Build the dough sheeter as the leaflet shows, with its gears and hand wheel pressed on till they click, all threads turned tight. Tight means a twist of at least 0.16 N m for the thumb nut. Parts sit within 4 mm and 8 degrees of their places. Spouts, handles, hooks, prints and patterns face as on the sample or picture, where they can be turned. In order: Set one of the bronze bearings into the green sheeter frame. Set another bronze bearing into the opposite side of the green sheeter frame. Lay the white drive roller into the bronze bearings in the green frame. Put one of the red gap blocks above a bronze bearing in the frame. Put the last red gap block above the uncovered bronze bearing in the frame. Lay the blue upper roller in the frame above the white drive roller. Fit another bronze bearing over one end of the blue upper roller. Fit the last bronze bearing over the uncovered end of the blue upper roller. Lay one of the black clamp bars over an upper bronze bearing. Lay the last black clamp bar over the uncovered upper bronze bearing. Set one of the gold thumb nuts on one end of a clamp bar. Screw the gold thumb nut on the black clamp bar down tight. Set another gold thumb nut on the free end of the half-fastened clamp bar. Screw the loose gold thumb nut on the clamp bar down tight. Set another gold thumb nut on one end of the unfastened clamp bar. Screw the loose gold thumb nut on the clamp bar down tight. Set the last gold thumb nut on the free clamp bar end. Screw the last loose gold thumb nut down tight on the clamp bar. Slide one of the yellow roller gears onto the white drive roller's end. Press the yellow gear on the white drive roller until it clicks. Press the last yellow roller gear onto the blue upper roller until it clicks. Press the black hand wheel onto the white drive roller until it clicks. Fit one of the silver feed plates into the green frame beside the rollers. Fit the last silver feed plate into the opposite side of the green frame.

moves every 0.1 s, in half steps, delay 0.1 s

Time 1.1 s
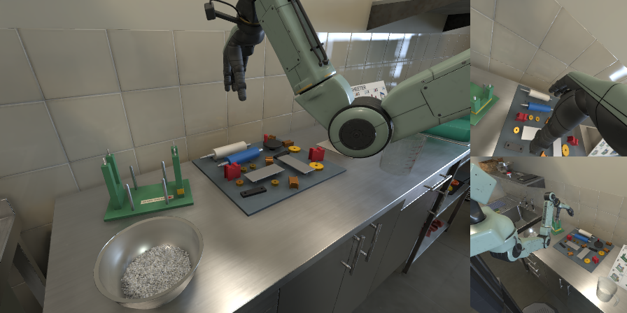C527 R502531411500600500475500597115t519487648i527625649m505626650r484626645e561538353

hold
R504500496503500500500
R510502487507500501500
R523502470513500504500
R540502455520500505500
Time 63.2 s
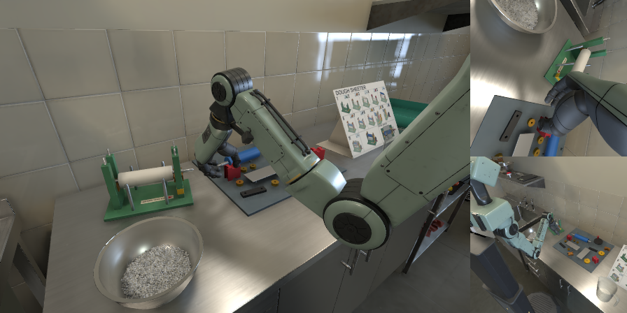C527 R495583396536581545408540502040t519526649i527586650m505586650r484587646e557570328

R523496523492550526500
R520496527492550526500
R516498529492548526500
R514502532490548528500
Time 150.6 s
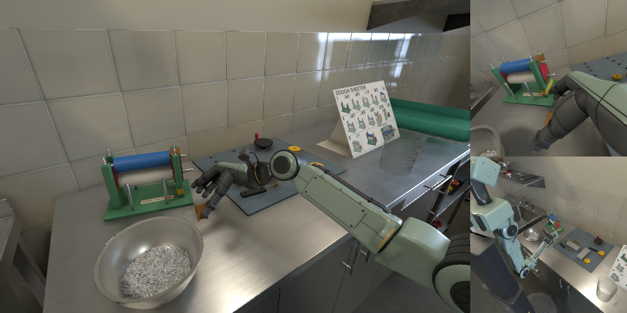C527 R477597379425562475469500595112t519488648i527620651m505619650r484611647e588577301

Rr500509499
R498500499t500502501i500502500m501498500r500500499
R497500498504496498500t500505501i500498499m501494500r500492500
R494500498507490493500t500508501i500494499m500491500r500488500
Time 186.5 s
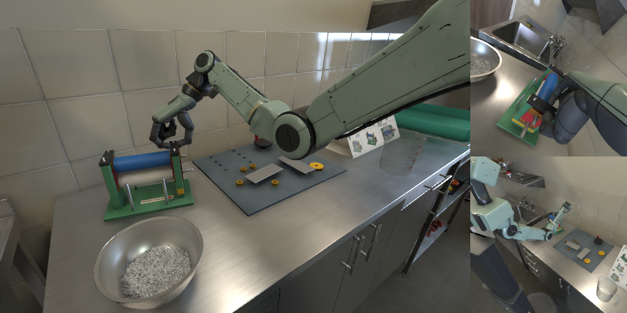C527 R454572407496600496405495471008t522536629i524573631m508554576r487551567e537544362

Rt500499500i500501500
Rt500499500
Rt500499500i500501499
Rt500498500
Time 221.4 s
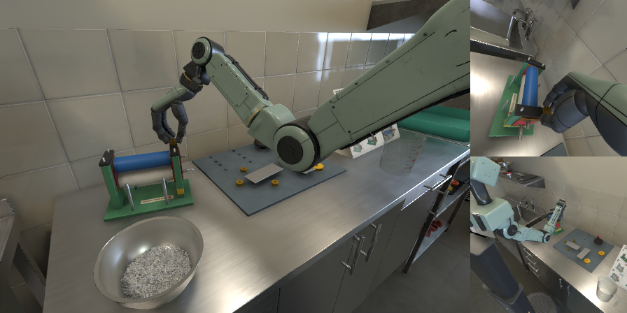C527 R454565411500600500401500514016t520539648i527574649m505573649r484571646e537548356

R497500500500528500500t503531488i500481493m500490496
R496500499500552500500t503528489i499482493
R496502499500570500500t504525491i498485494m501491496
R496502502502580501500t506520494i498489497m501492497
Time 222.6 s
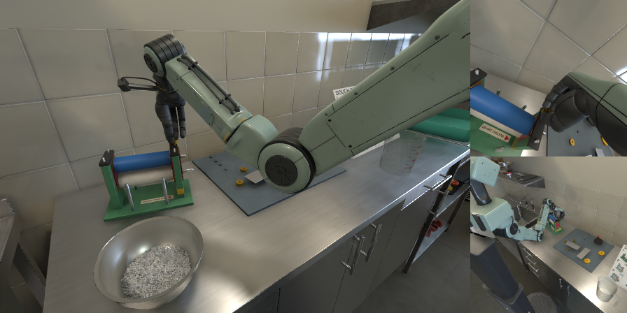C527 R452564411499600501476499597010t521542647i527569649m505573650r484569646e527550342

R503510502498502499500t499502500i500501500m500497500
Rr500499500
R502510501m500498500
R502510501500512497500
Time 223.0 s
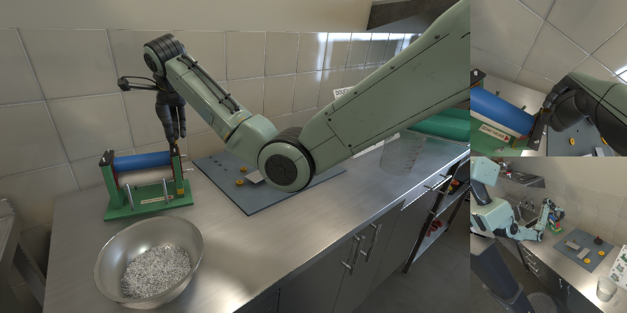C527 R452564411499600500477500597011t520540648i527570649m505572650r484568646e527550342

R502510501500532497500
R500512503498550499500t501504499
R500512503498566499500
R502510501500574497500t503504499
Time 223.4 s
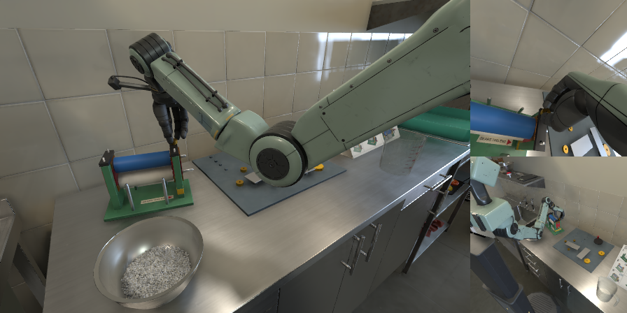C527 R452564411499600500505500600012t519540648i527570649m505573650r484568646e523546342

R500510503501576498500
R500510503500572497500m501496499r500499500
R503510500498562499500t505505499i500502501
R503510500498542499500
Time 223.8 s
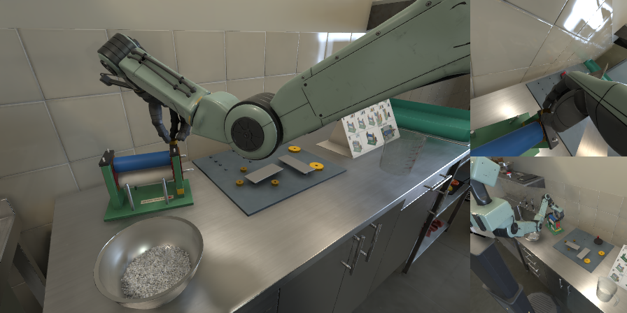C527 R452564412500600500556500583012t519540648i527569648m505574651r484568646e512534344

Rm500495498
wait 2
Rt502502500i500501500m500498499
Rt500499500i500499500m500500501
Ri500501500m500501500r500501500
Rt500499500m500501500
Rt501499500i500502500m500502500r500502500
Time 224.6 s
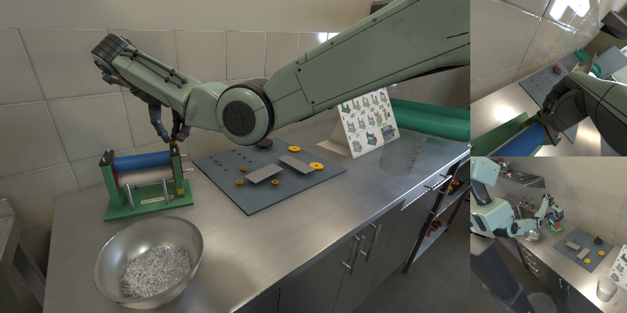C527 R453564412500600500566500575013t519539648i528569648m505574650r484568646e509528346

Rt501498500i500503500r500502500
Rt501494500i500507501m501506500r500506500
Rt501490500i500513501m501509499r500510500
Rt500491501i499515502m500508499r500511500
R501502498500500500500t500496501m500503500r500509500
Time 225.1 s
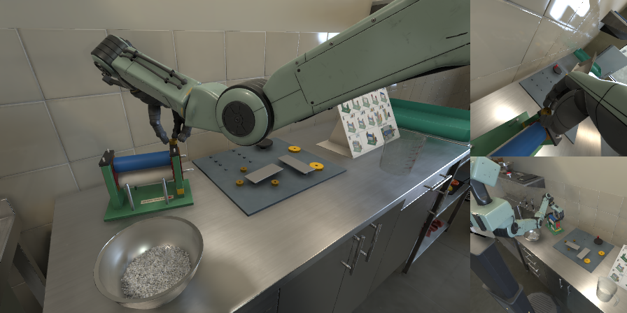C527 R453565412500600500566500575025t520534648i528576649m506580650r484574646e509528346

Ri500502501m499499500
R500500500i500498500
Rt500501500
Ri500498500
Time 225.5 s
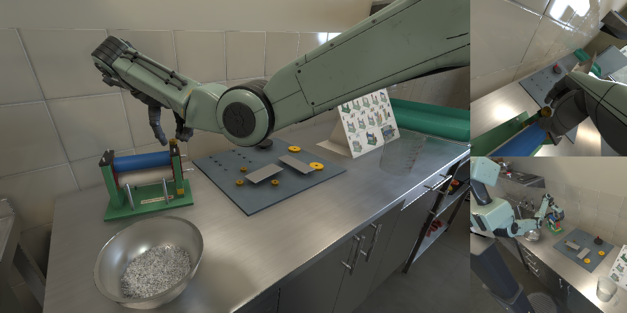C527 R453565412500600500566500575034t520530649i527584650m505583650r484582646e509529346

hold
hold
Rt500497500i500503500m500503500r500503500
hold
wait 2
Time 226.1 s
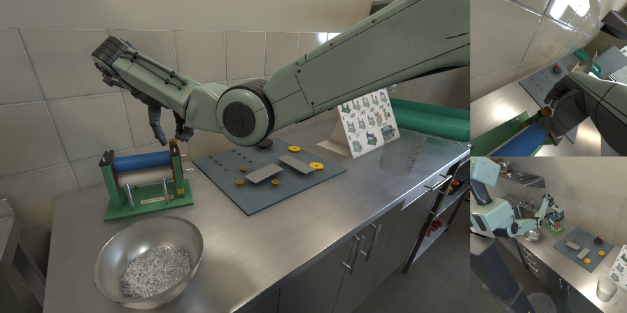C527 R453565412500600500566500575037t520528649i527584650m505585650r484585646e509529346

R500500500500486500500
R498500499500462500500
R500502497500442500500
R502500497500428500500
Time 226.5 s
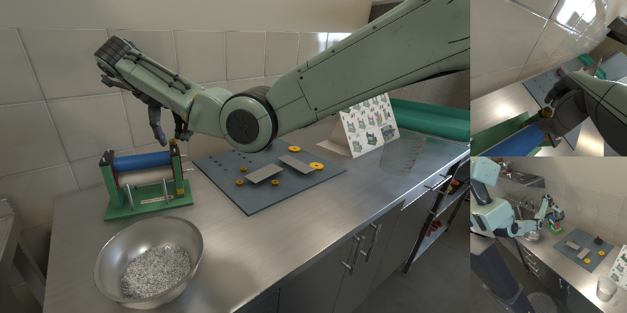C527 R452565412500600500555500583039t519527649i527585650m505585650r484585646e512533345

R504500498500422500500
R503500500500420500500
R501502498500418500500
R501502498499424502500
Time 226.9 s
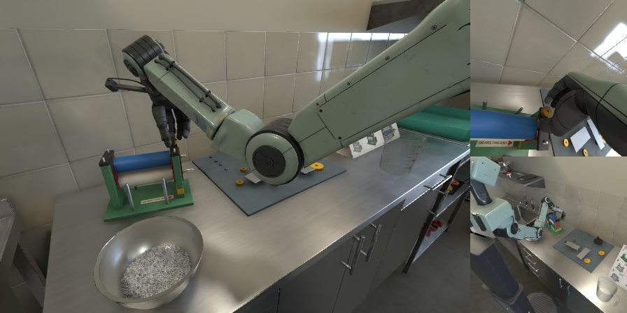C527 R453565411501600500500500600039t519527649i527585650m505585650r484585646e523546342

R503500500499436502500
R500500500499462502500
hold
hold
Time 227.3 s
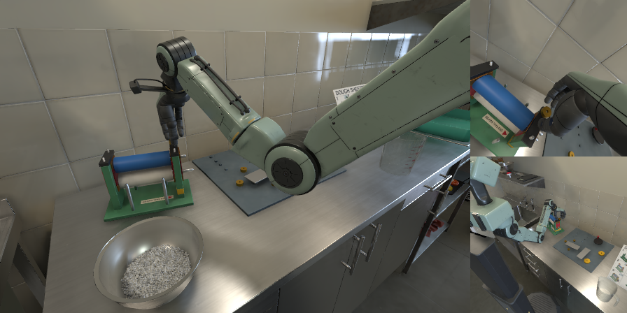C527 R453565411500600500455500590039t519527649i527585650m505585650r484585646e531552343

R500500500500500500500t500502500i500499500m500498500r500498500
Rt500506500i500495500m500495500r500495500
Rt500509500i500492500m500492500r500491500
Rt500511500i500490500m500490500r500490500
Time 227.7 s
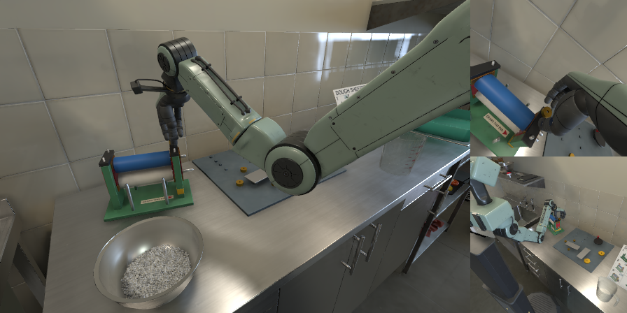C527 R453565411500600500455500589035t520529649i527584650m505583650r484584646e531552343

Rt500503499i500498499m500499499r500495500
Rt501514496i500493498m501497499r500496500
Rt503527490i500487495m501495497
Rt504537484i499481493m501490496
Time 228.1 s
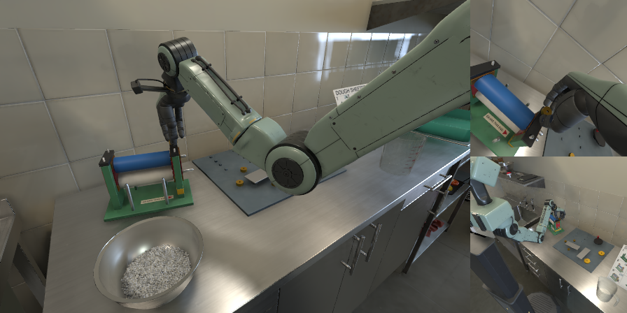C527 R453565411500600500455500589021t520537648i527576649m505577649r484575646e531552343

R499498502500504500500i499482493m500491496
R499498504500524500500t504535485i499480493m500489496r500499500
R498500506500548500500m500488496r500498500
R498500506500570500500
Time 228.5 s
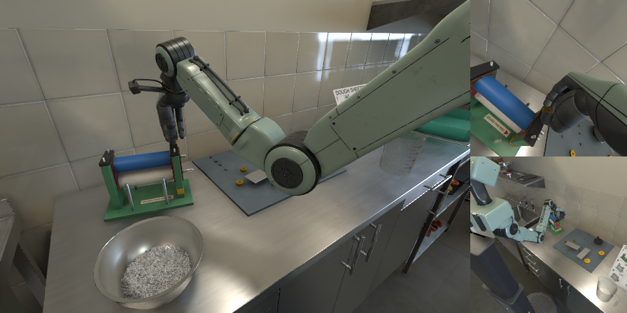C527 R453566410500600499462501592015t519541647i527574649m505576649r484573646e530551343

R500500507501582498500t507532487i499484494m501489496
R503502507501584498500t509529489i499487495
R505502506501582498500t512526490i499490496
R507502505501580498500t514523492i499491497m501489496
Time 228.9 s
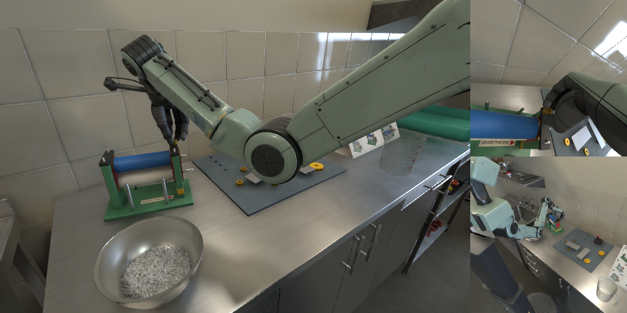C527 R452565411499600499516501599014t512541647i528571648m505578650r484571646e520543342

R508504503501574498500t512520493i499495498m500488495
R507508500500556497500t506516495i499493498m500490497r500498500
R508508499500530497500t506515495i499495498
hold
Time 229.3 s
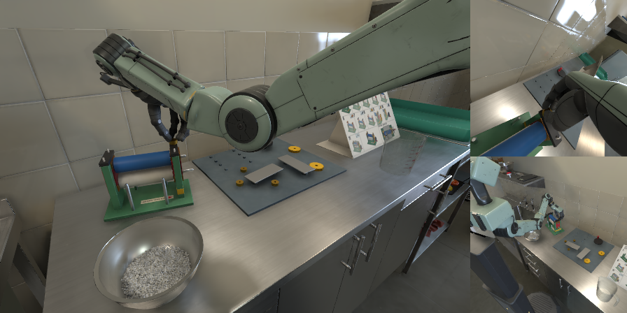C527 R451564412499600500562501578004t515548645i528566647m505577650r484571646e510529346

Rt506512496i499497499m501491497
Rt506509497i499498499m501492497
Rt506507498i499499500m500493498r500501500
Rt505498500i499506501m500498498r500506500
Rt504485503i500515502m500505499r500511500
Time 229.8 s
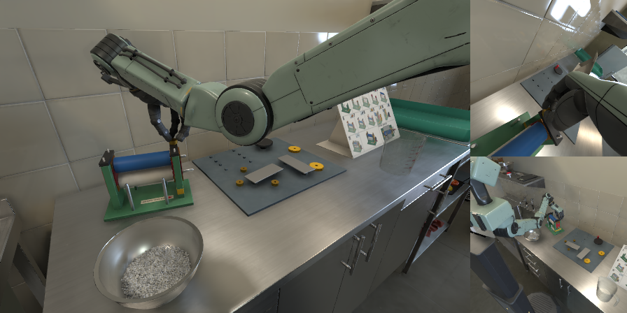C527 R452564412499600500565500576004t515548645i528566647m506577650r484570646e509528346

Rt504480504i500519503m500508500r500514500
R507508497500502497500t504477504i500519503m500508501r500511500
Rt502476504i499508501
Rt501484502i499502500m500501500
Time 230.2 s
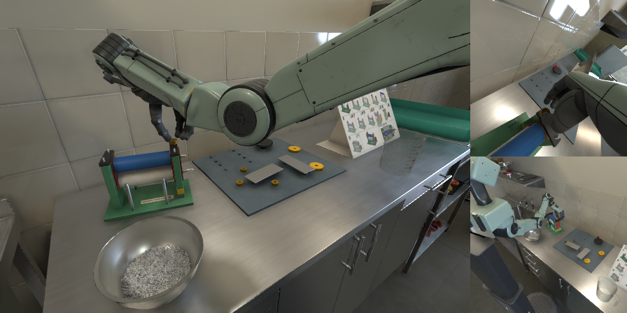C527 R453564412499600500566500575029t519535648i528584650m505584650r484584646e509528346

Rt500498500
Rt499504500i500499500
Rt499506499
hold
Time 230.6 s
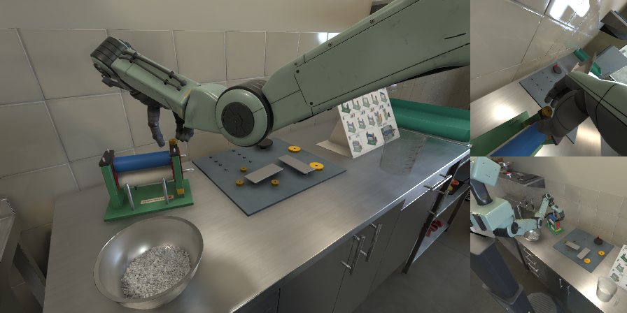C527 R452565412500600500566500575043t520523649i527586650m505585650r484586646e509528346

hold
hold
hold
R500500500500476500500
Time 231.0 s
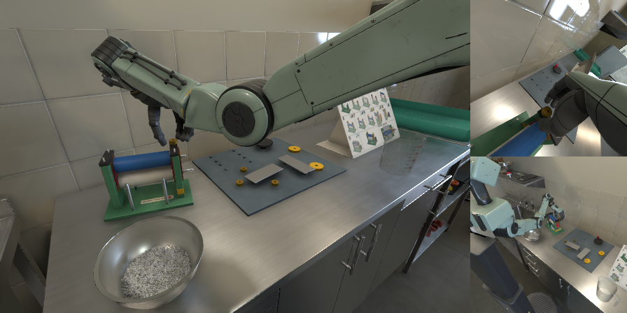C527 R452565412500600500566500575039t519527648i527585650m505585650r484586646e509528346

R500500500500450500500
R502502497500434500500
R502500497500426500500
R501500498500428500500
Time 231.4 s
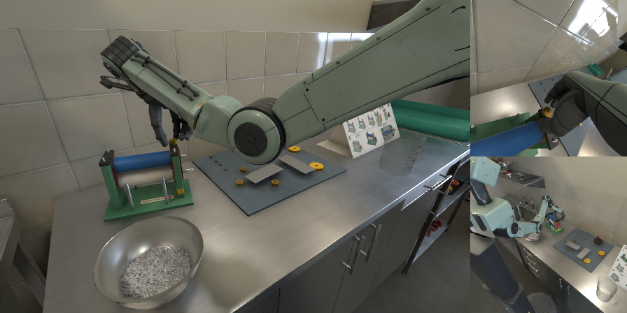C527 R452565412500600500539500592039t519527648i527585650m505585650r484586646e515538343

R501500498500438500500
R500502500499460502500
R500506500499484502500
hold
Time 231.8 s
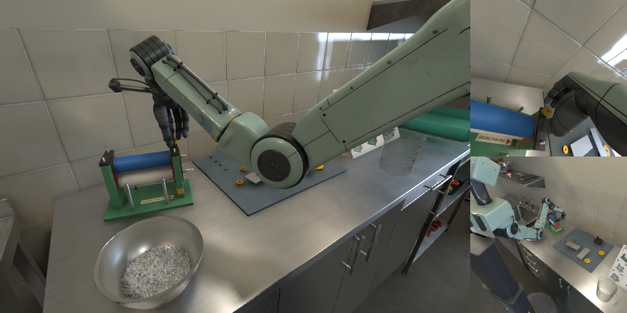C527 R453565411500600500495500600039t519527648i527585650m505585650r484586646e524547342

hold
Ri500499500m500499500r500499500
Rt500503500i500495500m500495500r500495500
Rt500507500i500492500m500492500r500492500
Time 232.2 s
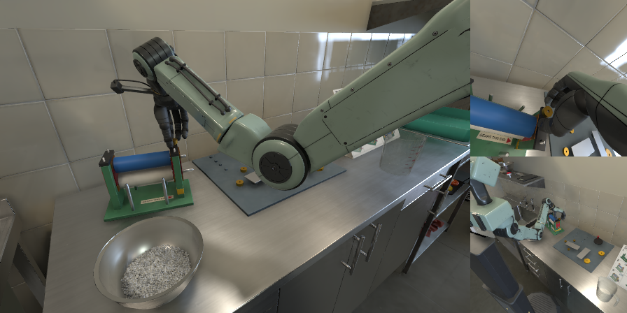C527 R453566411500600500494500600038t519527648i527585650m505585650r484585646e525548342

Rt500510500i500489500m500490500r500490500
Rt500510500i500494500m500494500r500494500
Rt500503500i500495500m500495500r500495500
Ri500497499m500499499r500496500
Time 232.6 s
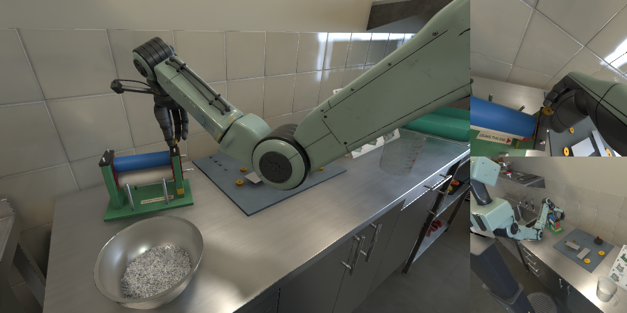C527 R453566411500600500494500600020t519536649i527575650m505575650r484575646e525548342

Rt501513496i500490497m500495498r500494500
Rt503526490i499484494m500492496
Rt503529489i499483494m500491497
Ri499483494m500491497
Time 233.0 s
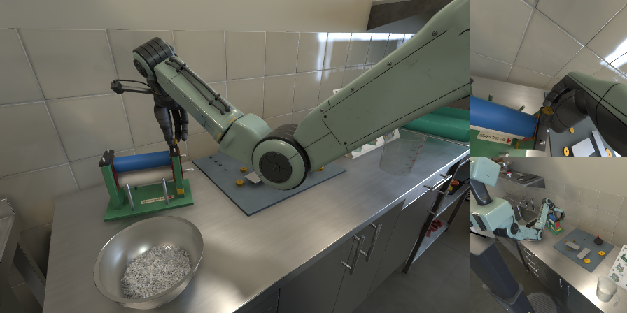C527 R453566411500600500494500600016t520538648i527573650m505574649r484570646e525548342

Rr500498500
Rt503525491
Rt503522493i499485495m501492497
R502498501500516500500t502519494i499487496m501493497
R500498503500540500500t502517494i500488496
R499500502500552500500t502516495i500489497m501494498
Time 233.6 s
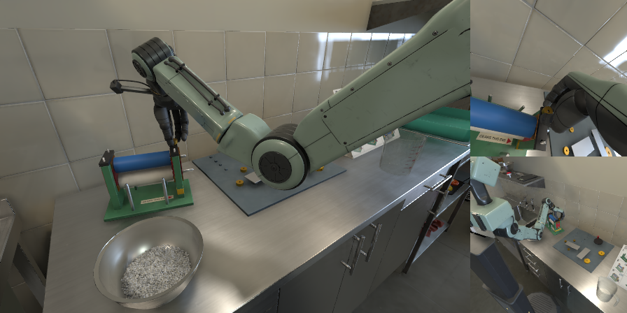C527 R453566411500600500498500600016t519538648i527573650m505574650r484567646e524547341

R502500501501554498500t504515496i500491497m501494498
R503498500501538498500t505513497i499494498
R503498500500516500500t506516496i499494498
Rt506515496m500492497
